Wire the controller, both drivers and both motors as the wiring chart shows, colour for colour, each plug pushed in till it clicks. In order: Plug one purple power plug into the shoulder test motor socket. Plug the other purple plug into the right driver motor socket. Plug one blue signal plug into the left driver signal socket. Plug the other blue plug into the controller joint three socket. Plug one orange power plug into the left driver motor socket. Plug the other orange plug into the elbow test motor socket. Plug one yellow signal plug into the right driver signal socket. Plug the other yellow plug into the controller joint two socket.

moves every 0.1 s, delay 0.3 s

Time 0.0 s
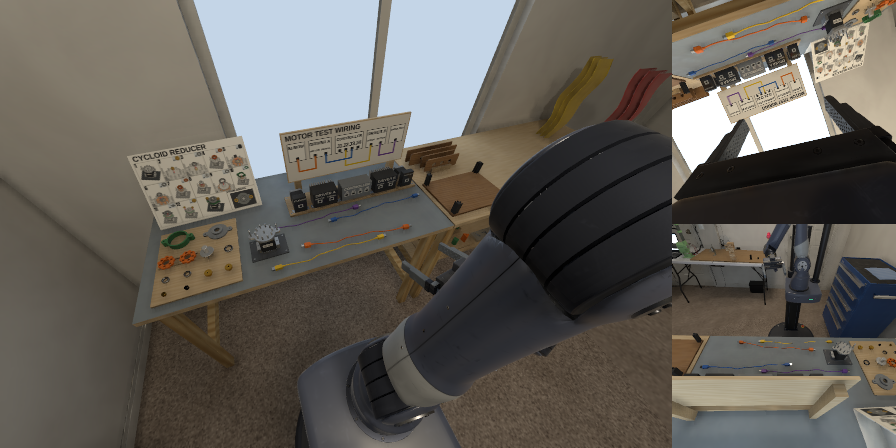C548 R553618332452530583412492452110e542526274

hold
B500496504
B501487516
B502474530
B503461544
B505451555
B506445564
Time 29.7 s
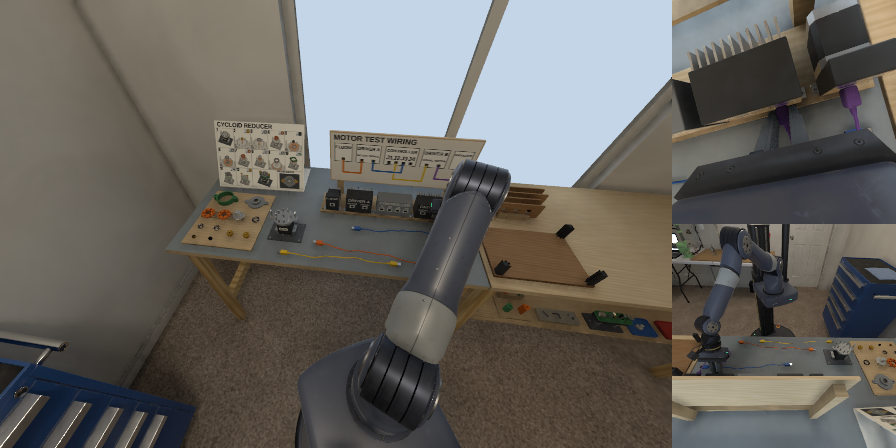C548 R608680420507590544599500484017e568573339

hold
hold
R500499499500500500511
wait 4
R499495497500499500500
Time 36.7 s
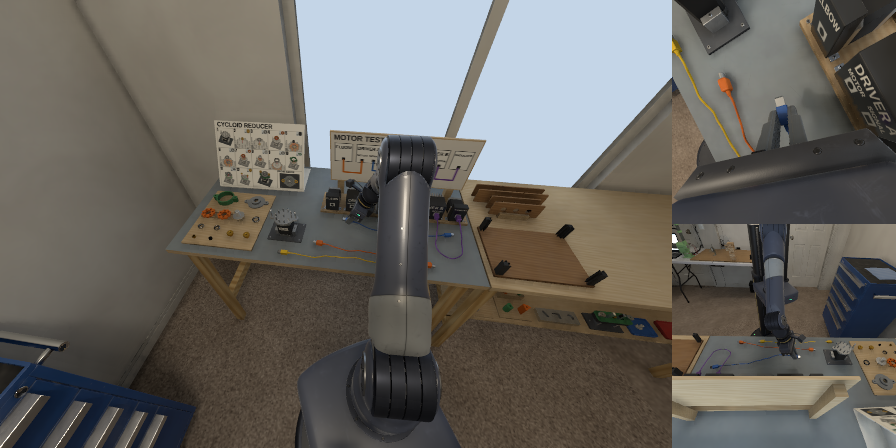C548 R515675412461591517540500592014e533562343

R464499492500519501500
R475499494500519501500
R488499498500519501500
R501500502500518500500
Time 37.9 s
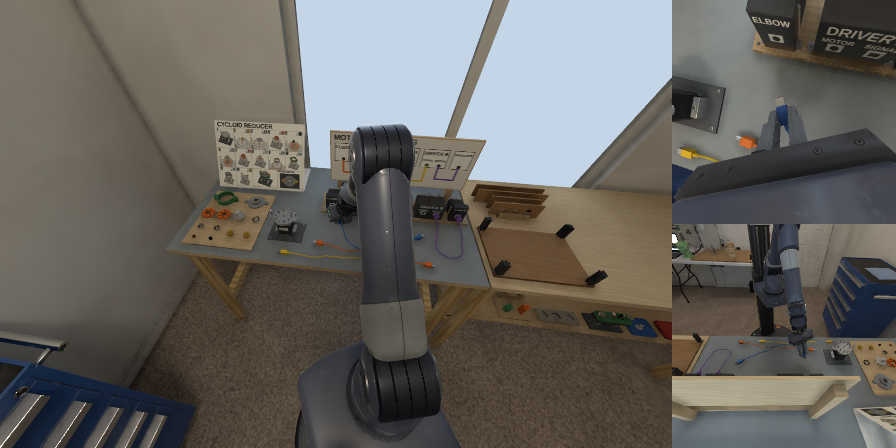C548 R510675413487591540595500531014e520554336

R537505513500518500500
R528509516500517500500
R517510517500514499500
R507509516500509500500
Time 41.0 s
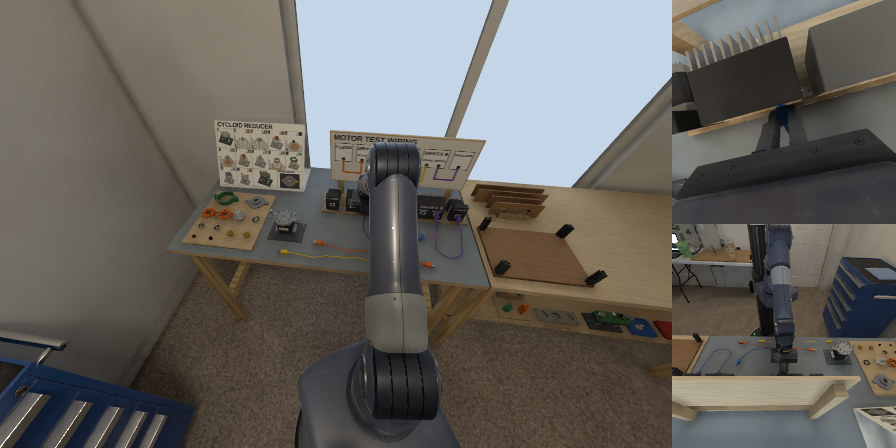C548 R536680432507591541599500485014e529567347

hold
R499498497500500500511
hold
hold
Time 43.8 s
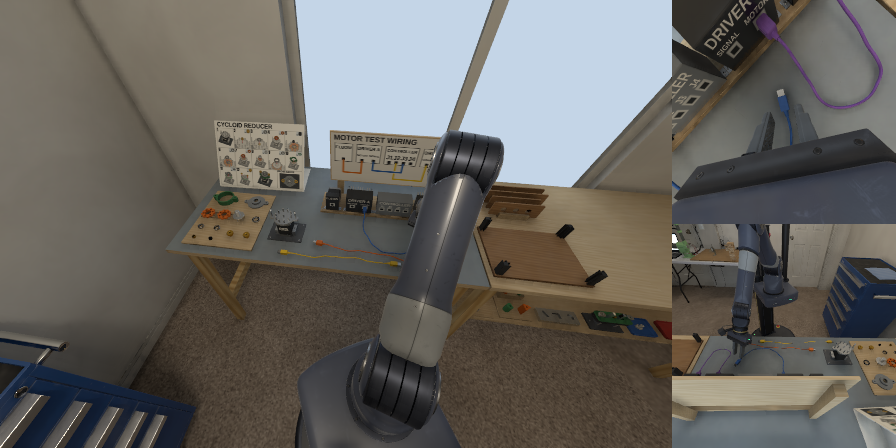C548 R588679397525591534580501440031e553555333

R499499500
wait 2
R499500499
R500504500
R501508502500500499500
R503513505
R504516507
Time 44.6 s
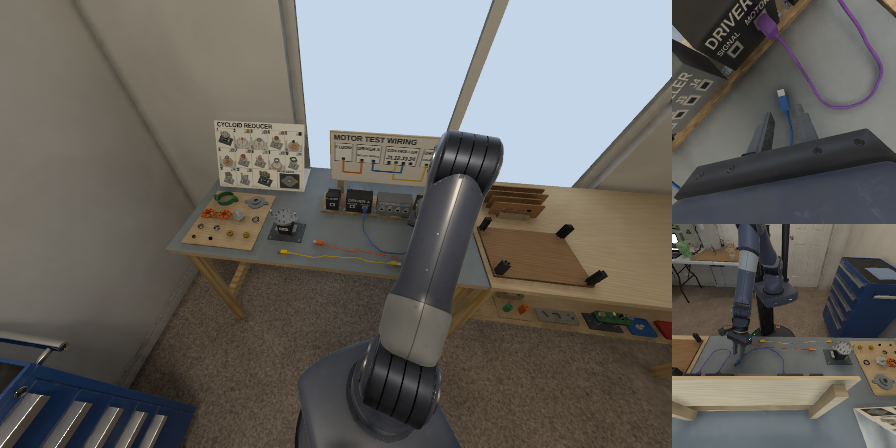C548 R588679397525591534580501440031e553555333

R505516506
R504513505
R502509503
R501506501
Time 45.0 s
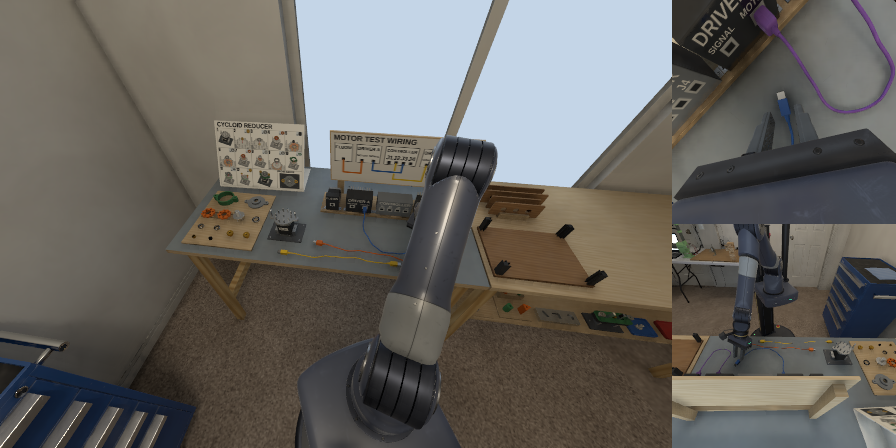C548 R589685399526590534580500440031e554560336

hold
hold
R500499500500500500469
hold
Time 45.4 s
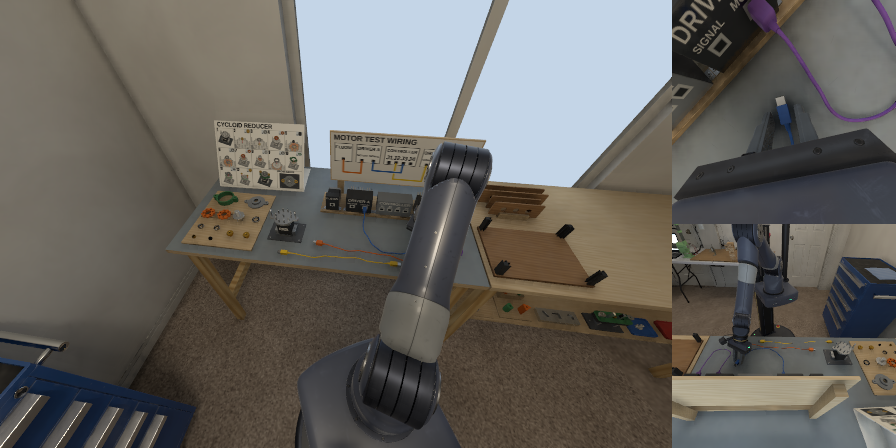C548 R590689400526590534580500440031e556564339

hold
hold
hold
hold
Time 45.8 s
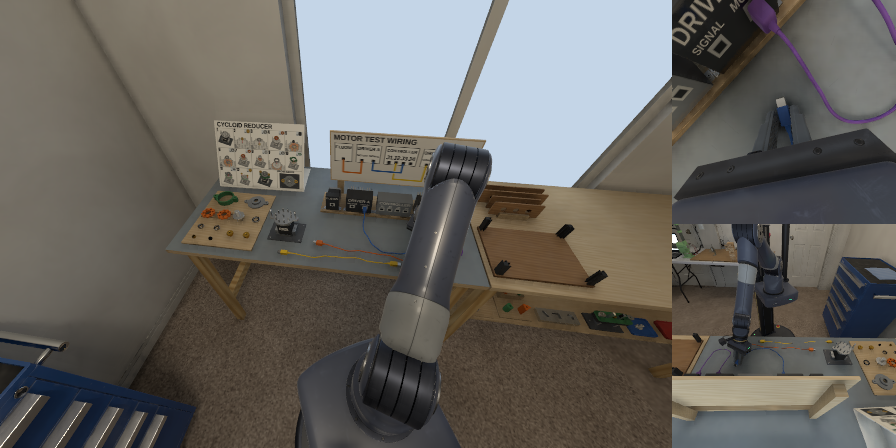C548 R590689401526590534580500440016e556564339

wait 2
R499495499
R498488499500499500500
R495475501500494500500
R490465504500489500500
R480468509500485500500
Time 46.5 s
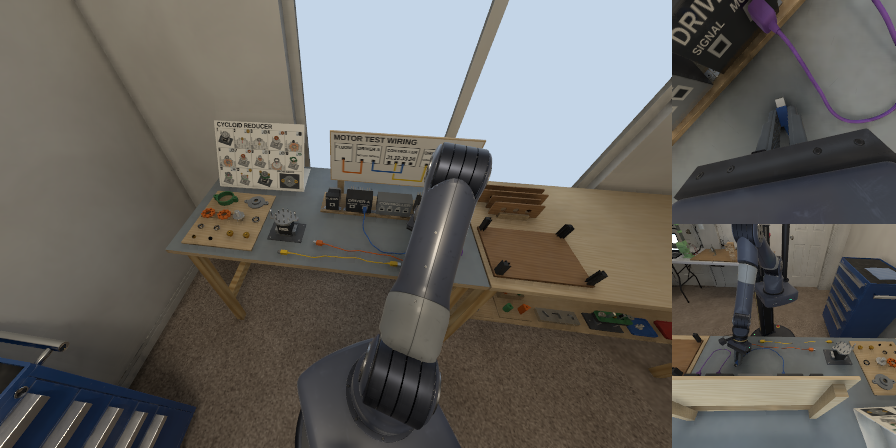C548 R590689401526590534580500440014e555564339

R469479515500483500500
R461491520500482499500
R459500522500483500500
R468507523500485500500
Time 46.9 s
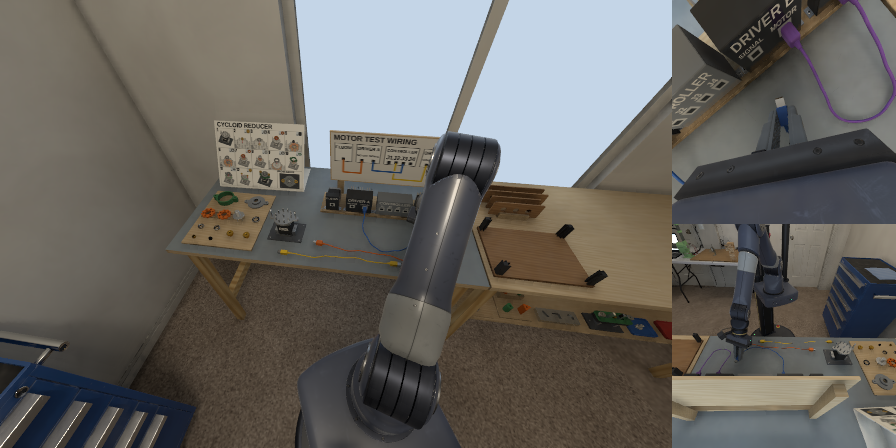C548 R586677403521590537588500452014e552556334

R480512523500487500500
R492511519501491500500
R499507515501495501500
R501502509
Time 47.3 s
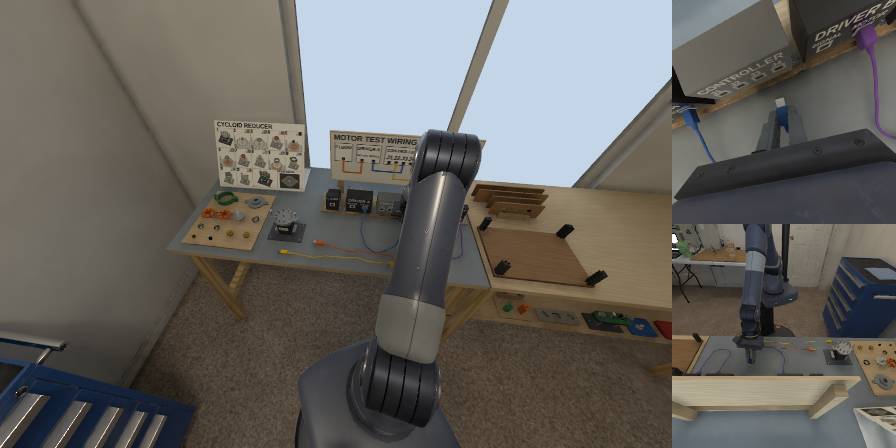C548 R570676413511591541597499476014e546557337

R501500504
R500499501
hold
hold
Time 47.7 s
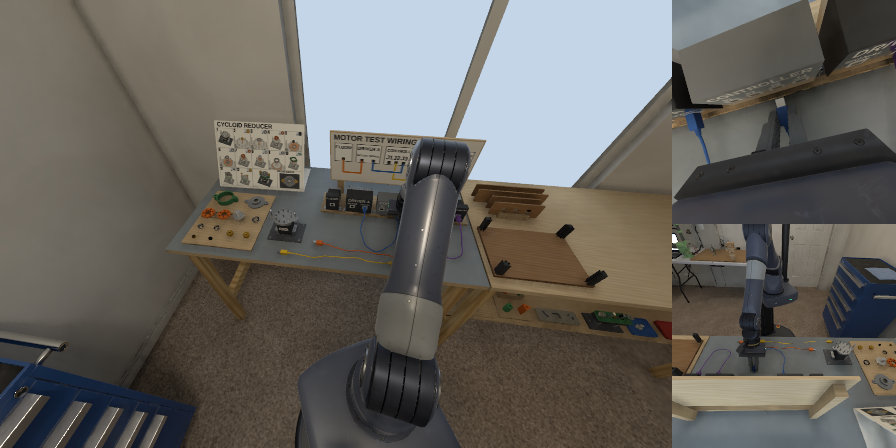C548 R568680420507590542599500484014e547563341

hold
R500499500
R501498503501499500500
R501498505
R501499505
R501500504
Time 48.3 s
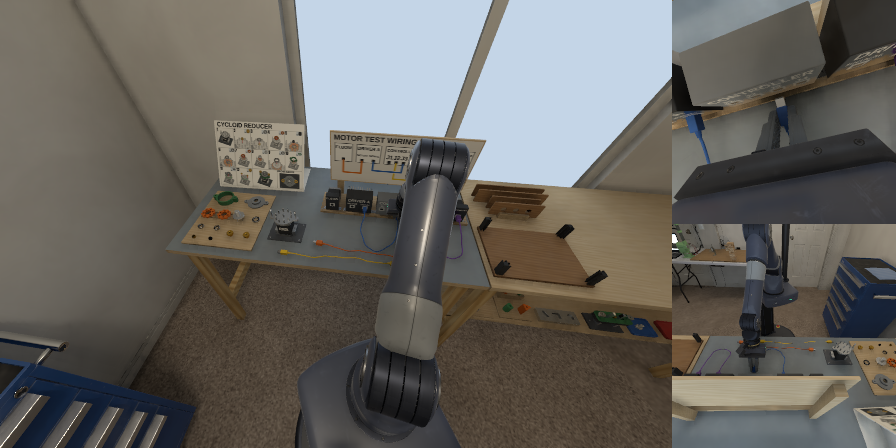C548 R568680421507590542599500484014e547563341

R501499504
R501499505
R500499505
R500498506
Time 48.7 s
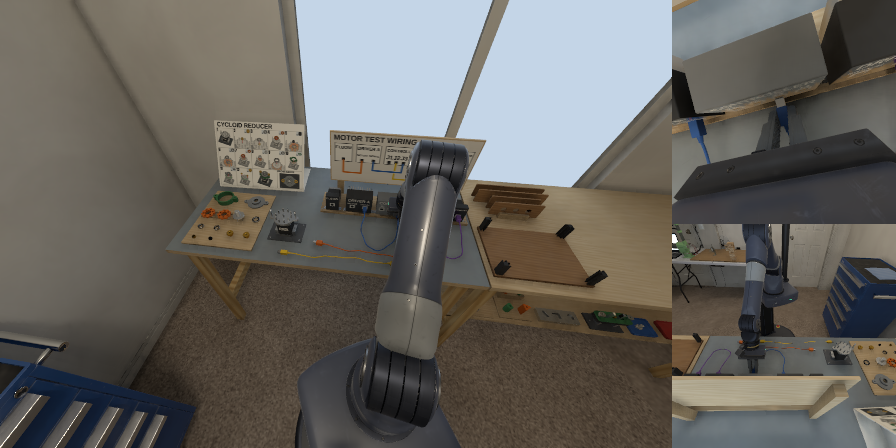C548 R569680423506590543599500485014e547564342

R501498507
R501498507
R501498509
R501498511
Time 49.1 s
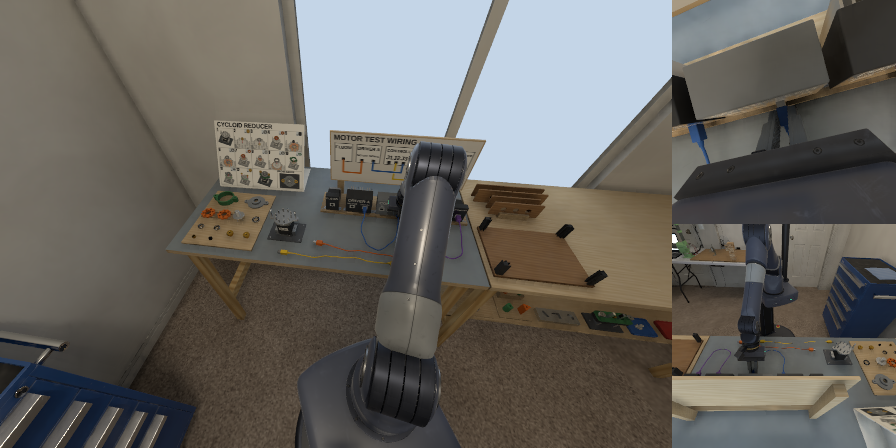C548 R569680425506590542599500485014e547566343

R501499510
R500498505503500499500
R500499503
R500498500
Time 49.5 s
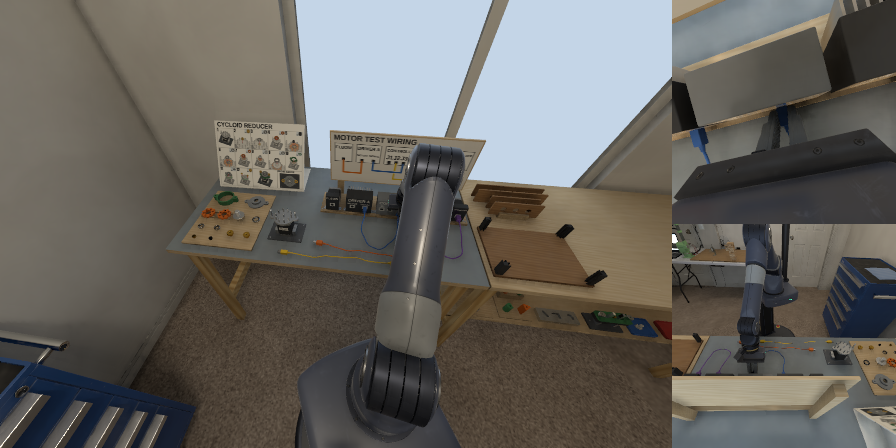C548 R570680427506591541599500485014e547567344

R499498498
R499498497
R499498497
hold
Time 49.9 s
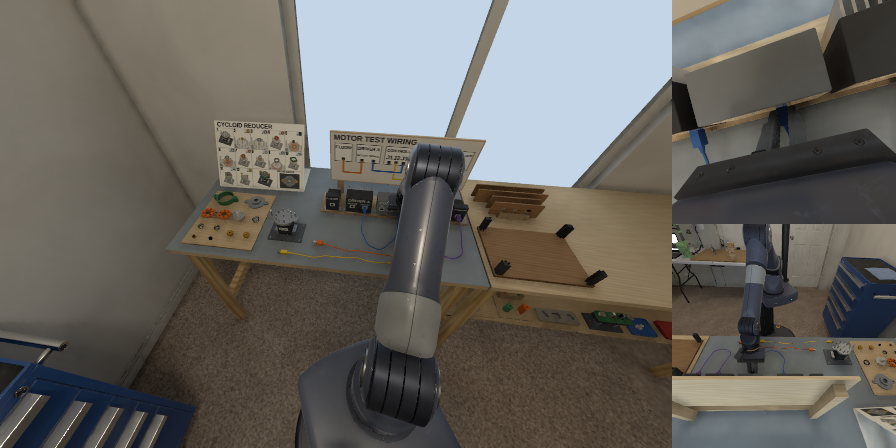C548 R570680426507590543599500485014e547567344

hold
R500499499
hold
hold
hold
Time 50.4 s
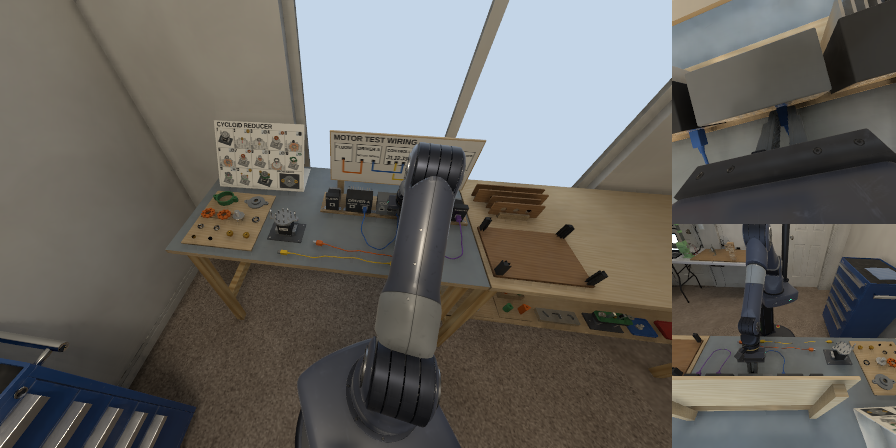C548 R570680426507590544599500485014e547566343

R500499498500500500511
hold
hold
hold
R499497498
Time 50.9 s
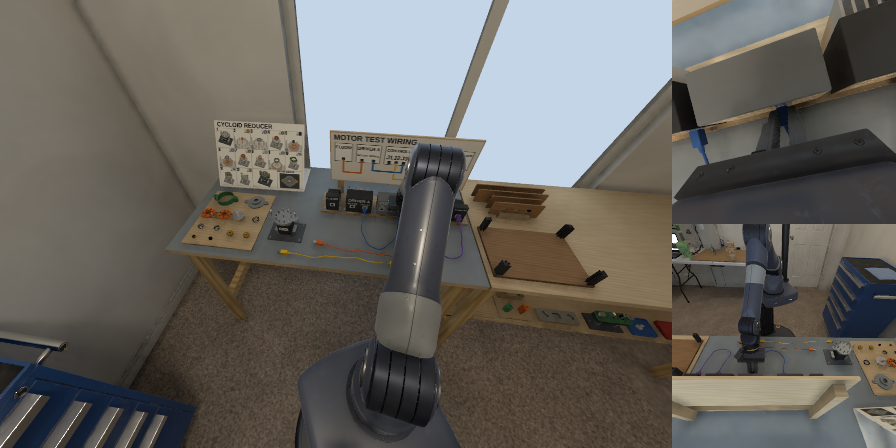C548 R570680426507590543599500485014e547566343

R499492495
R497485491500497500500
R494478487500491500500
R489476484500485500500
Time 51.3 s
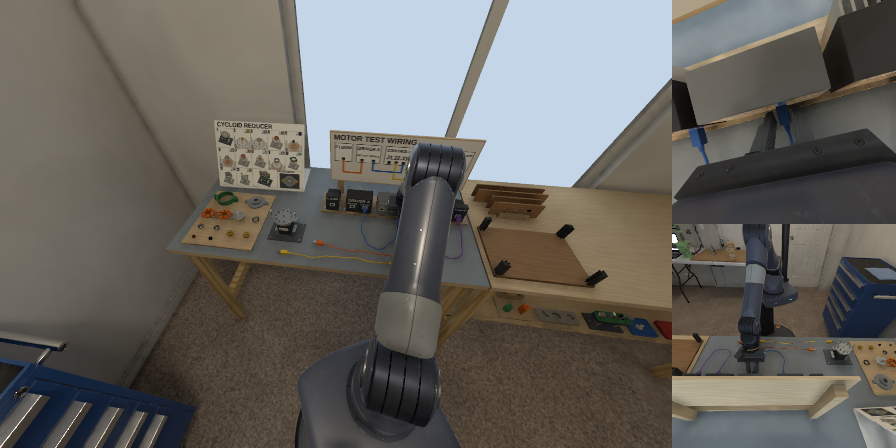C548 R570680426507590543599500485025e547566343

R480483483500482500500
R471492484499481500503
R464499484499481500500
R461501484500481500500
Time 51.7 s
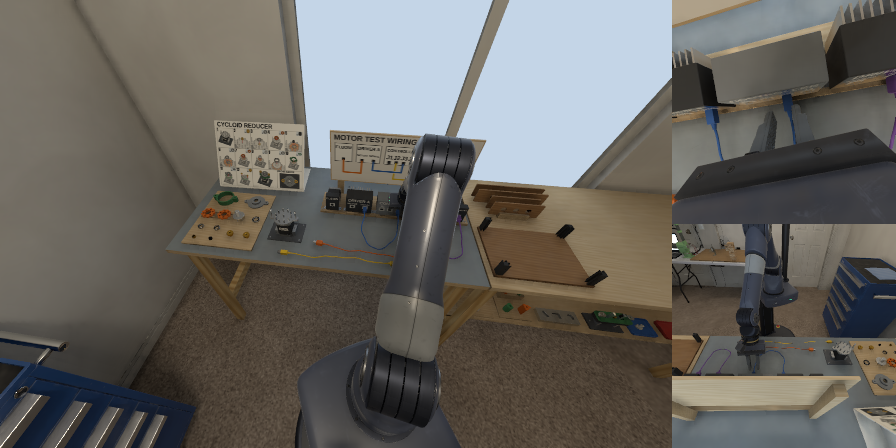C548 R567672421501590544600500498025e547559338

R460501483500482500500
R460501483500481500500
R460502483500481500500
R462502484500481500503
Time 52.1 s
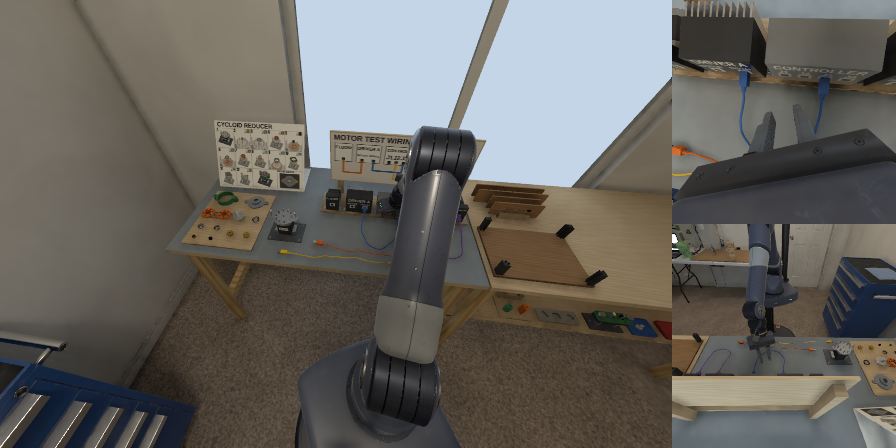C548 R552670415489590542597500526028e543554335

R461501483499481500500
R461501482499481500504
R462501483500482500500
R462502483500482500500
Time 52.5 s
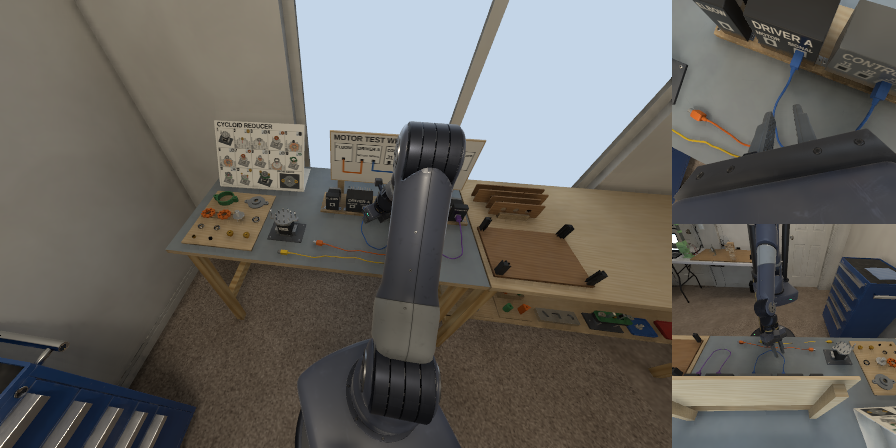C548 R535671408478590537585499552028e537552334

R462501483500481500500
R462501483500481500500
R463502484500482500500
R465505485499482500503
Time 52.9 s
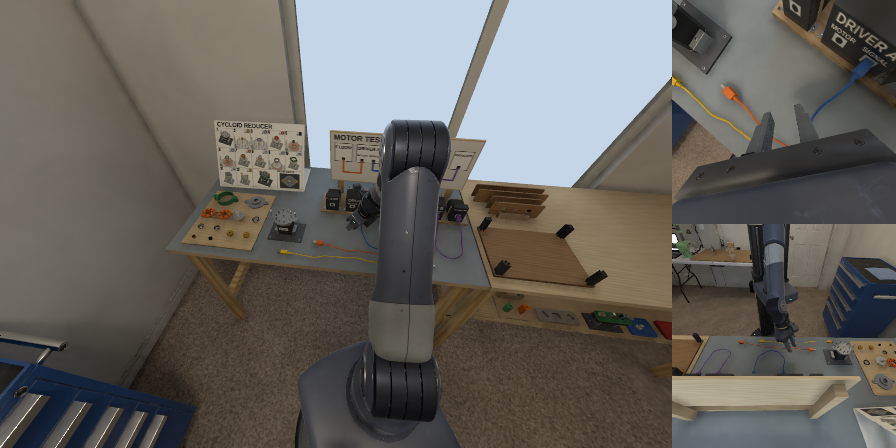C548 R517672402469590529567499574032e530550333

R469510488499482500500
R476513492500484501500
R485513495500488501500
R492509498500492500500
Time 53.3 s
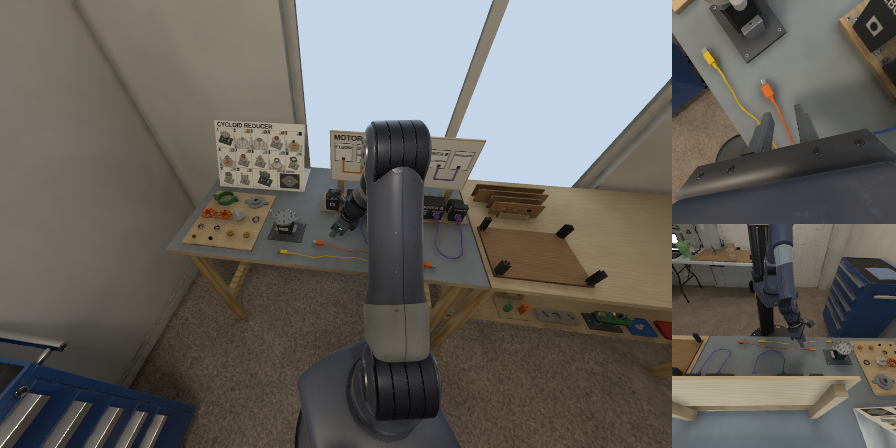C548 R501673395462591518544500590035e524551334

R497504500
hold
hold
hold
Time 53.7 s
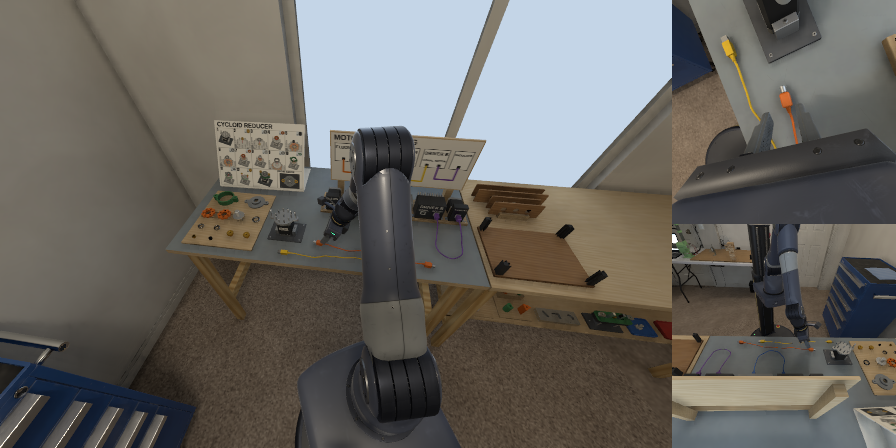C548 R493678393459591511526500597035e520555338

hold
hold
R502499499
hold
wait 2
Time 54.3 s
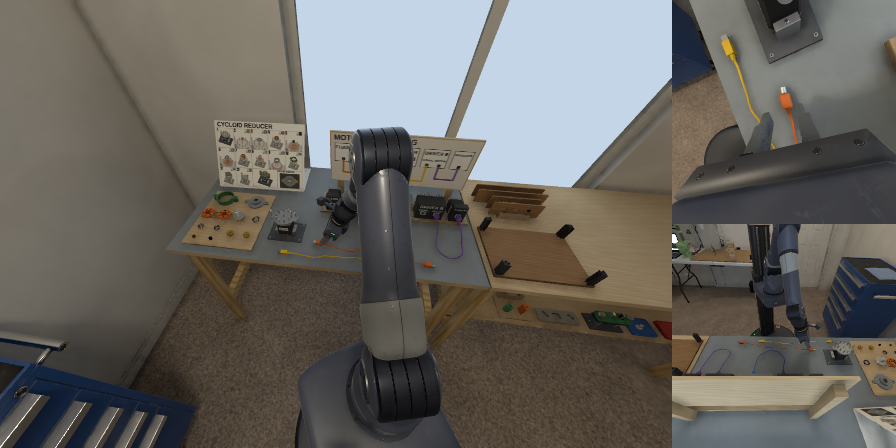C548 R493679393459591510526500597035e520556338

R498503501
R496508502
R493513503
R492516503501500501500
R492516502
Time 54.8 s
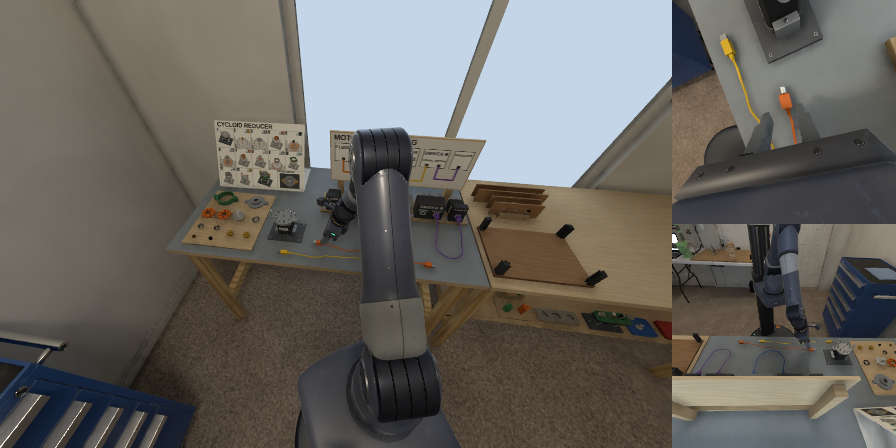C548 R493680394459591510526500597035e520556338

R494513502
R496509501
R498506500
R499502500
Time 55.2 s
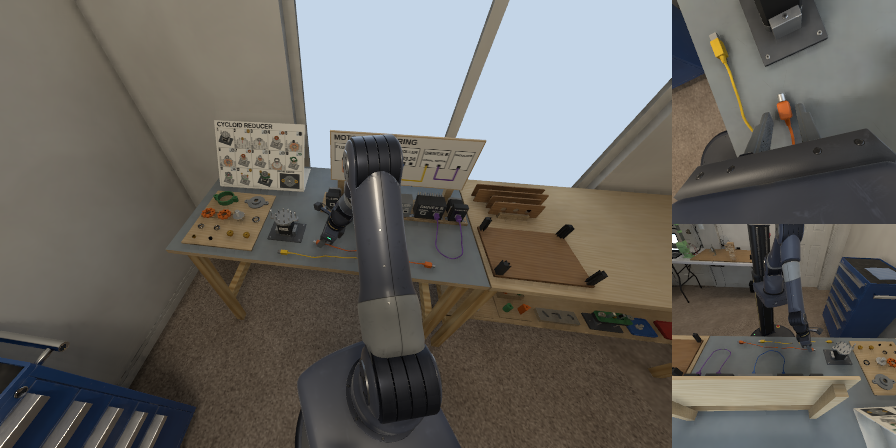C548 R489687395458590511526500597035e518561342

hold
R500499499500500500465
hold
hold
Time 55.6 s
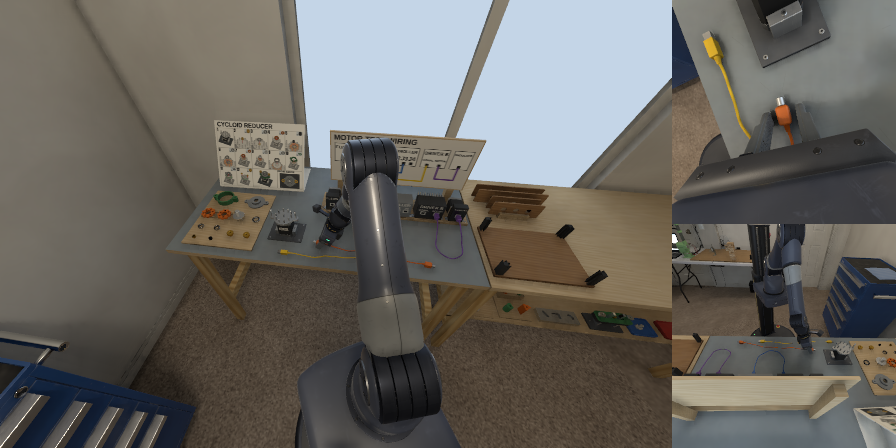C548 R488689396458590511526500597035e517564344

hold
hold
hold
hold
